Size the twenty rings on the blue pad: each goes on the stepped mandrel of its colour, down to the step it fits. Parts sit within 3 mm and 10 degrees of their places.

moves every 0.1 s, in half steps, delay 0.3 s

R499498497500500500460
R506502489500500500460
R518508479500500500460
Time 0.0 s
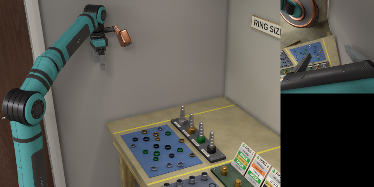C526 R442671681500600500466500594110

R539518457501500498461
R562528435501500496500
R581540417502500494500
R591546407502498494500
R596550405503498492500
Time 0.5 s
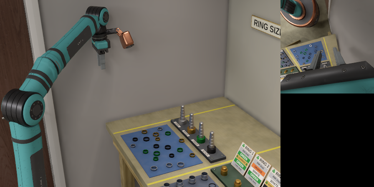C526 R447674676500600500466500594038

R596550402503498492500
R598552403503500491500
R598552403503500491500
R596554404503498491500
R595556403503498491500
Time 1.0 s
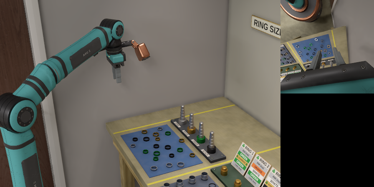C526 R467685657504600502465499594038

R595558403503498490500
R596558405501500490500
R595560406501500490500
R594562408501498490500
R593564407503498490500
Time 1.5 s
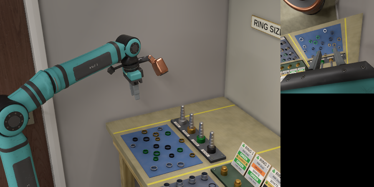C526 R487697638510599505464499593038

R592566408503498490500
R591568410503500490500
R590572411502500492500
R586572416502500492500
R577568424
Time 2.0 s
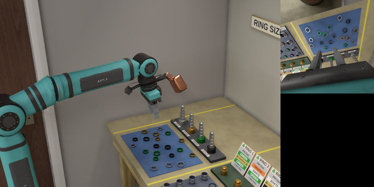C526 R508712618516598507463499593038

R559556441
R542540457499500496500
R525524476
hold
hold
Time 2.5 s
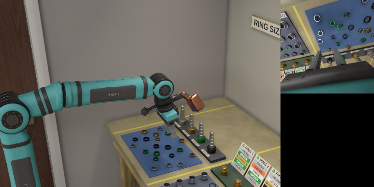C526 R521723605518598508463499593038

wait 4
R496496499
hold
hold
hold
R500500498
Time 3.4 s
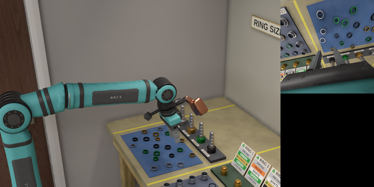C526 R522725604519598508463500593038

R503510495
R511528490
R519562484
R524590479
R522604479
R515598483
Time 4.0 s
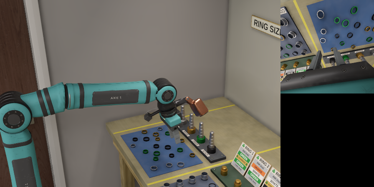C526 R523727603519598508463500593038

R507576489
R503552495
R500526498
R498510500
hold
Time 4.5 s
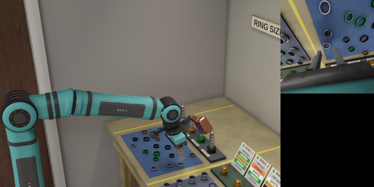C526 R527747599519598508463500593038

hold
hold
R498510500
R498522500
R498528500
R500522500
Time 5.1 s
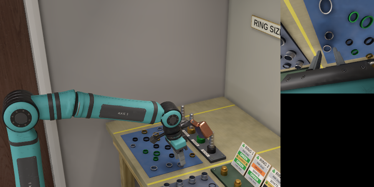C526 R527749599519598508463500593038

R498512500
R498506500
hold
hold
hold
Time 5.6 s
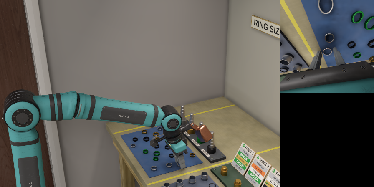C526 R527754599519598508463500593038

R498498500500500500483
hold
hold
hold
R498494500
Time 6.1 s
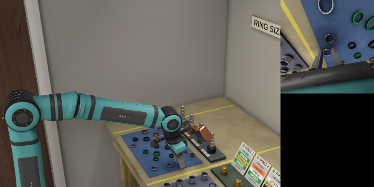C526 R527754599519598508463500593028

R498482501500500500490
R500464508
R502442532
R505426561
R510422591
R511428610
R512438621
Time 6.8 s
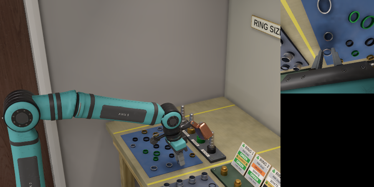C526 R528748602519598508463500593028

R511444627
R512450629
R512454631
R514458632
R514462632
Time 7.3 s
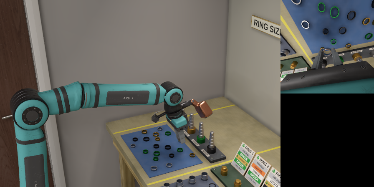C526 R530735625519598507463500593028

R513468633
R513472633
R513478635
R514482632
R512486621
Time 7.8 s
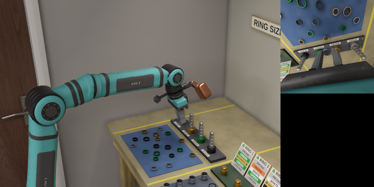C526 R533727652519598507463500593028

R510490606
R507494578
R505496553
R504496526
hold
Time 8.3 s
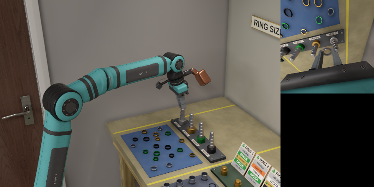C526 R536724678519598507463500593028

hold
hold
R499498498
hold
hold
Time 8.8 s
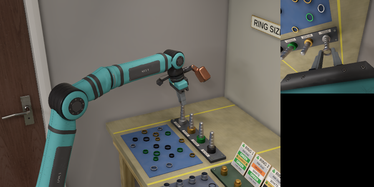C526 R537724683519598508463500593028

hold
R499496496
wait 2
R499508496
R499522498
R499544498
R499560498
R499572498
